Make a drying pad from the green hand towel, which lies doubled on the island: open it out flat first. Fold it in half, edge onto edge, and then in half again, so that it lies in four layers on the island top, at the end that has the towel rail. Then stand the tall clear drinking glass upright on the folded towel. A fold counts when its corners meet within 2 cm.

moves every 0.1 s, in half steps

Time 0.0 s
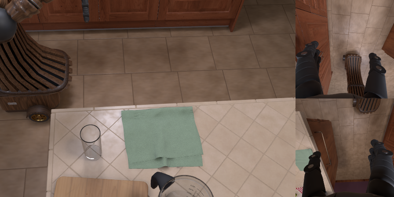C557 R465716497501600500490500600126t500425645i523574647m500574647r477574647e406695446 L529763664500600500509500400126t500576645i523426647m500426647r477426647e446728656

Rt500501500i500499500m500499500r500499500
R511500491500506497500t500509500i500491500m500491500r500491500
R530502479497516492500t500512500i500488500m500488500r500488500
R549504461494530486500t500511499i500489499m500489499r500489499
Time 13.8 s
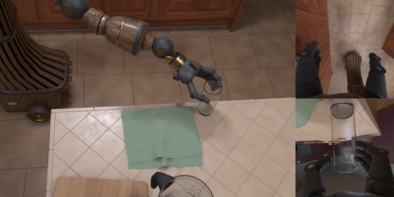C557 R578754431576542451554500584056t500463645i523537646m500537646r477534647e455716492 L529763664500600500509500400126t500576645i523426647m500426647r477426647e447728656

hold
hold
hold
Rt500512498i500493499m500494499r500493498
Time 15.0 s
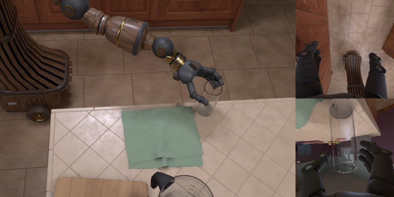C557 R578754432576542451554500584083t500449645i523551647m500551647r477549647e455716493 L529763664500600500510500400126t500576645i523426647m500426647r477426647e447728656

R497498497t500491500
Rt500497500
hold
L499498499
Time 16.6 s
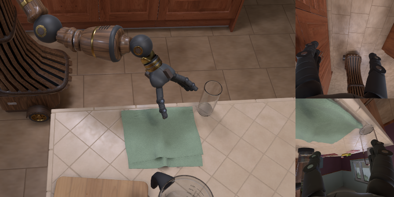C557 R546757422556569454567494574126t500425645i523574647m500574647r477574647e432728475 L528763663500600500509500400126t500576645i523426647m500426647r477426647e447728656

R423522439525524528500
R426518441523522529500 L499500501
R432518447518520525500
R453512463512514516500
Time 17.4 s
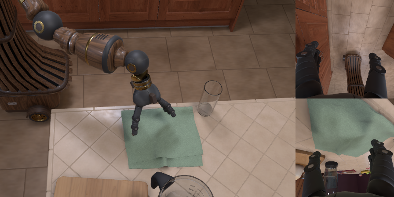C557 R526763406527588461582500558126t500424645i523574647m500574647r477574647e435718469 L529763664500600500509500400126t500576645i523426647m500426647r477426647e447728656

hold
Ri500501500r500501500 L496498502
Ri500506498r500506497 L497498500
Ri500514493r500514493
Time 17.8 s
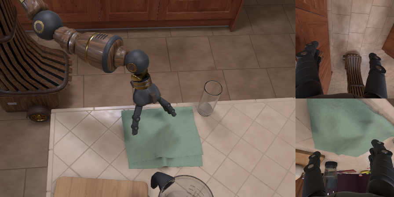C557 R526763406527588462582500558126t500424645i523576646m500574647r477575646e435718469 L528763664500600500510500400126t500576645i523426647m500426647r477426647e446728656

Ri500522486r500518491
Ri500519487r500520487
Ri500515489r500516489 L501498499
Ri500509493
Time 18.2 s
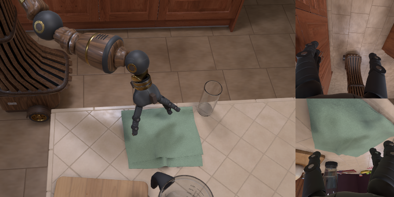C557 R526763406527588462582500558126t500424645i523598633m500574647r477597634e435718469 L529763664500600500509500400126t500576645i523426647m500426647r477426647e447728656

Ri500504497
Ri500502499
R501506501t500505500m500495500r500501499 L497500503
R501528501
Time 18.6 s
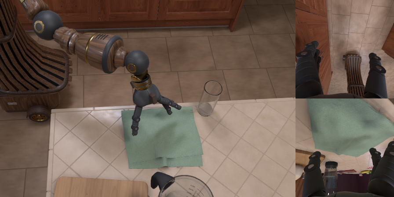C557 R526764406527588461582500558126t500426645i523603629m500572647r477602630e435718469 L529763664500600500509500400126t500576645i523426647m500426647r477426647e447728656

R499548501t500504500m500495500
R499554501t500503500m500496500
R497546500t500503500
R499526499t500505501i500500499m500491502r500499501 L499498499
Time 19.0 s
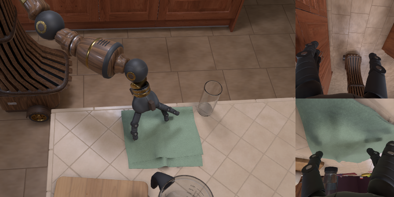C557 R526775406527588462582500558117t500431646i523601630m500566647r477602629e436720472 L529763663500600500509500400126t500576645i523426647m500426647r477426647e446728656

R501508501t500502500i500501499m500499500r500501500 L500500503
R504498504t500504501i500501499m500492501r500499501
Rt500510502i500499501m500484502r500494505
R500500500t500499499i500504496m500504499r500501499
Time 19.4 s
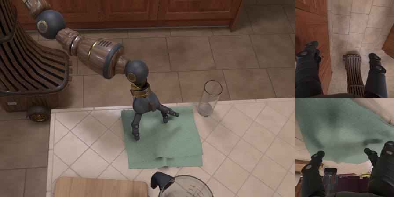C557 R527776406527588461582500558102t500436647i523599632m500556648r477599632e437720472 L529763664500600500510500400126t500576645i523426647m500426647r477426647e447728656

R499504499i500504497r500504496
R499508499r500504497
R497510500r500504496
R496510499
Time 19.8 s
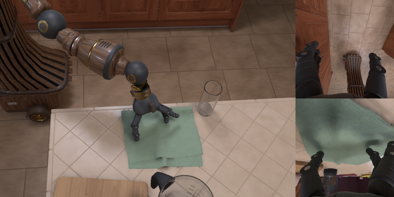C557 R527777406527588461582500558114t500433645i523602629m500565647r477600631e437720472 L529763664500600500509500400126t500576645i523426647m500426647r477426647e447728656

R497510497r500502498
R497510500r500501499
R499508501 L499496499
R500510500
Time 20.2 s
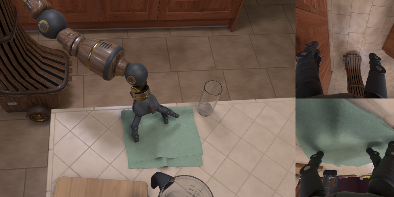C557 R527779406527588461582500558115t500433645i523603629m500566647r477602629e438720473 L528763664500600500510500400126t500576645i523426647m500426647r477426647e446728656

R499514499
R501502499
R499500499
R500502497
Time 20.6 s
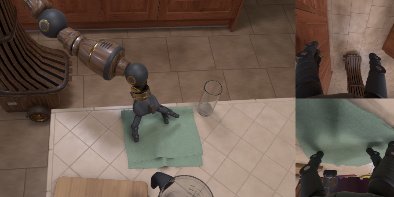C557 R527779406527588461582500558115t500433645i523603629m500566647r477602629e438720473 L529763664500600500509500400126t500576645i523426647m500426647r477426647e447728656

hold
Rm500499500
R500502503 L496498502
R501502501
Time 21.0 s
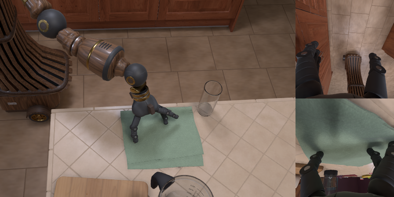C557 R526779406527588461582500558116t500432645i523603629m500566646r477602629e438720473 L528763664500600500509500400126t500576645i523426647m500426647r477426647e447728656

R503502503m500499500 L500500503
Rt500501500
R502506504
R499508504501502501500
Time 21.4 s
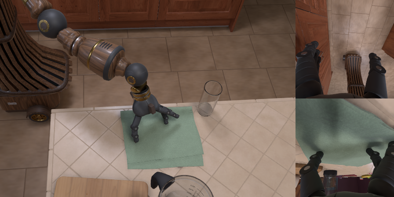C557 R527779406527588461582500558114t500432645i523603629m500564646r477602629e438720473 L528763664500600500510500400126t500576645i523426647m500426647r477426647e446728656

R484508512509512505500
R470508518516524509500
R464508519517532508500t500502501
R468506517516538506500
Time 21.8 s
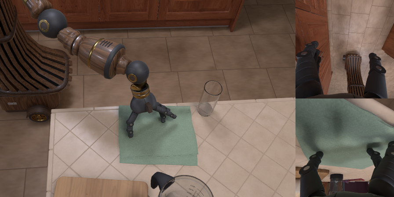C557 R522779410518592465589500545116t500432644i523603629m500566646r477602629e438720473 L528763664500600500510500400126t500576645i523426647m500426647r477426647e446728656

R474508517514540505500m500499501
R478508515511542502500t500502501
R479508511510542501500
R479508508510542501500
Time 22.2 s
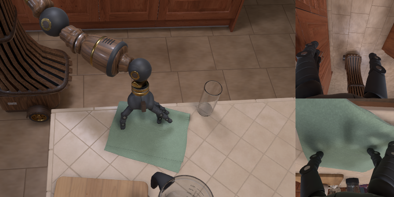C557 R517779413505595469599500517117t500433645i523603629m500567646r477602629e440718474 L528763664500600500509500400126t500576645i523426647m500426647r477426647e446728656

R479508508508544500500t500502501
R478508507506544500500m500497501
R476508505506542500500
R473508503504542498500
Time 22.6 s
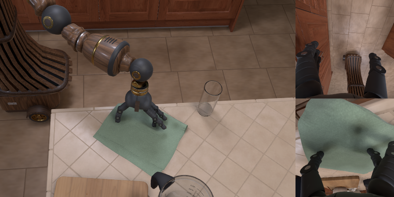C557 R512779414496596473599500486115t500434645i523603629m500567646r477602629e442717475 L528763664500600500509500400126t500576645i523426647m500426647r477426647e446728656

R470508500504544498500t500501500
R467508497503544500500m500497501
R463508496501544499500
R457508494500544500500m500496501
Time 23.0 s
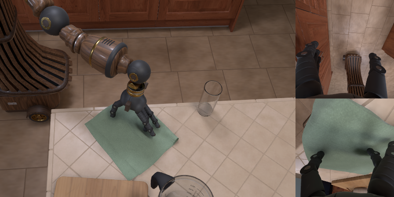C557 R505779414489597477589500455114t500435645i523603629m500566647r477602629e439717473 L528763664500600500509500400126t500576645i523426647m500426647r477426647e446728656

R451508491500542500500t500499500
R447508490499542501500
R439508487497542503500t500498500
R434508486497540503500
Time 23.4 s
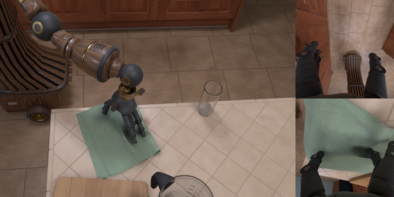C557 R494779412481596481571500430114t500434645i523603629m500566647r477602629e432720468 L529763664500600500509500400126t500576645i523426647m500426647r477426647e447728656

R428508484497536506500 L499498499
R428508484496530507500
R430508485495522509500m500496501 L501500499
R433508485493516510500 L503500497
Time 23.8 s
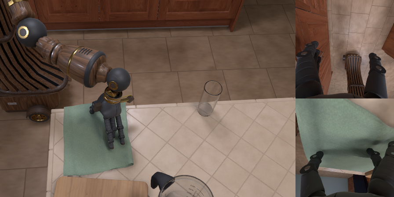C557 R480779409473595482554500416116t500432645i523603629m500566647r477602629e421721462 L528763664500600500509500400126t500576645i523426647m500426647r477426647e446728656

R439508487494508513500
R447508493494502513500t500501500
R469508496
hold
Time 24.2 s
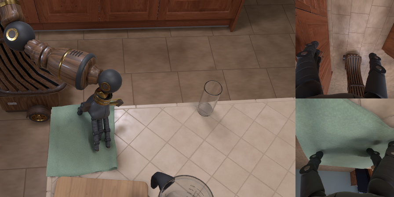C557 R470779408466592479552500414116t500432645i523603629m500566647r477602629e413721458 L528763664500600500509500400126t500576645i523426647m500426647r477426647e447728656

Rt500502500
hold
R494508500500502503500
R482508499499502504500
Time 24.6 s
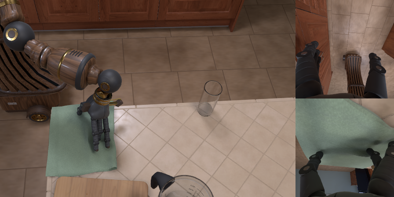C557 R469779408465591479551500414116t500432644i523603629m500566646r477602629e413721458 L528763664500600500509500400126t500576645i523426647m500426647r477426647e446728656

R470508497497500506500
R463508496498500509500t500502501
R460508496498500509500
R464508497496500507500
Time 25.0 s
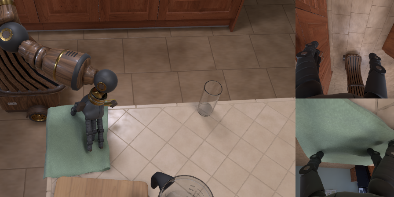C557 R463780407461589477551500414116t500433645i523603629m500566646r477602629e407720455 L528763664500600500509500400126t500576645i523426647m500426647r477426647e446728656

R469508496496500507500m500495501
R480508498
hold
hold
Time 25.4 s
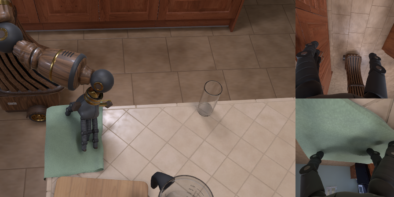C557 R459780407458587475551500414115t500433645i523603629m500566646r477602629e404719454 L528763664500600500509500400126t500576645i523426647m500426647r477426647e446728656

hold
hold
hold
Rt500501501m500495502
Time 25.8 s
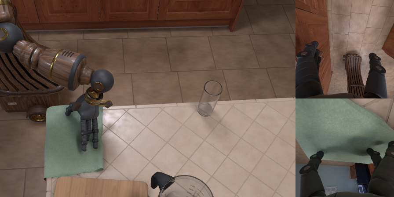C557 R459780407458587475551500414115t500433645i523603629m500566646r477602629e405719454 L528763664500600500509500400126t500576645i523426647m500426647r477426647e446728656

R496508499
R491508498
R486508498
hold
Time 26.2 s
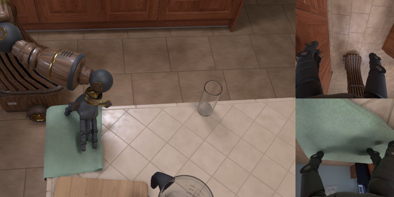C557 R458779407458587475551500414115t500433645i523603629m500566647r477602629e403718453 L528763664500600500509500400126t500576645i523426647m500426647r477426647e446728656

hold
R496508499t500501500m500495501
hold
hold
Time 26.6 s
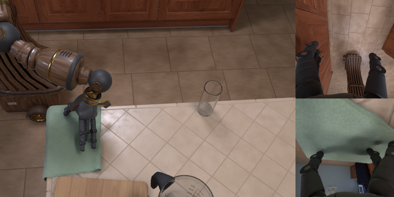C557 R458779407458587475551500414115t500433645i523603629m500565647r477602629e403717453 L528763664500600500509500400126t500576645i523426647m500426647r477426647e446728656

hold
hold
hold
R497504500 L500496497
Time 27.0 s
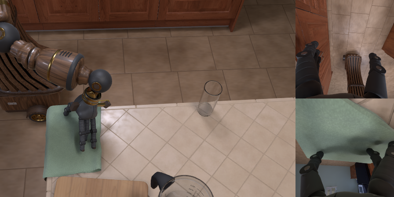C557 R458780407458587475551500414115t500433645i523603629m500565647r477602629e403717452 L528763664500600500509500400126t500576645i523426647m500426647r477426647e446728656

R497494500e499488501 L500486497e500486500
R496478499e500472503 L501470499e500470500
R499460499m500499500e500460500 L500458500e500458500
R499448501t500499500m500503499e500454497 L497450503e501456501
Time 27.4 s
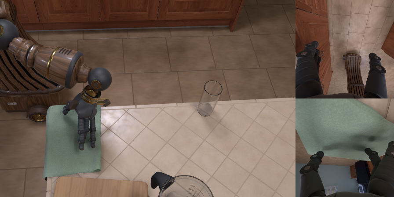C557 R457775406458587475551500414110t500433645i523603629m500561648r477602629e402712453 L529757664500600500509500400126t500576645i523426647m500426647r477426647e447722656

R499446501m500504499e498450496 L499448501e501456501
R500454500e499456499 L500454500e500458500
R500460500e500460500 L499460499e500460500
R500460500e500460500 L500460500e500460500
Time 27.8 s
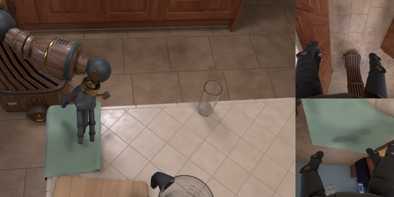C557 R457764407458587475551500414114t500433645i523603629m500565647r477602629e402702452 L528746664500600500509500400126t500576645i523426647m500426647r477426647e447713656

R499460499e500460500 L500460500e500460500
R500460500e501462501 L499460501e500460500
R500458500e501460501 L499460501e500460500
R500460500e500460500 L500460500e500460500
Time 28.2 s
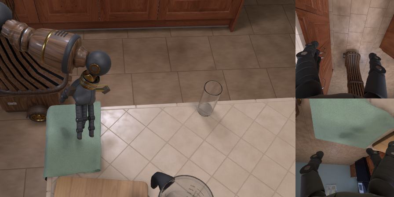C557 R457755407458587475551500414115t500433645i523603629m500565647r477602629e402693452 L528738664500600500509500400126t500576645i523426647m500426647r477426647e447704656

R499462499e500460500 L500460500e500460500
R497462500e500460500 L499460499e500460500
R499466501e502464504 L499468499e497462500
R500478500e503476506 L499480501e497472500
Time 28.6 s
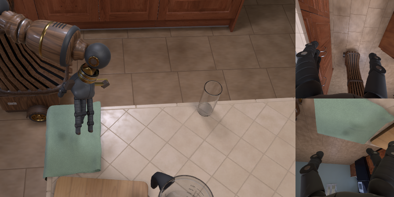C557 R457747407458587475551500414115t500433645i523603629m500565647r477602629e402684452 L528729664500600500509500400126t500576645i523426647m500426647r477426647e447695656

R500492500 L499492501
hold
hold
hold
